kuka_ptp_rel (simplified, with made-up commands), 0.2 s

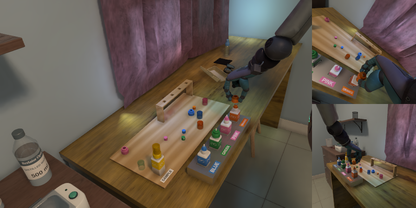R joints 71 49 44 134 16 -23 -61, 404 -126 144, 0 0 -100, 100 -5 0, 20, tips 15 27 124, 24 62 126, 6 63 125, -10 42 56, -22 42 51. Torso joints 762. Base. Camera 157 647 635, 54 -65 -54, -81 -59 -9

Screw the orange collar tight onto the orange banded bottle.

PTP_REL {A1 0.58, A2 0.15, A3 -0.14, A4 -0.19, A5 -1.03, A6 0.85, A7 -0.18}
GRIP(5.8)
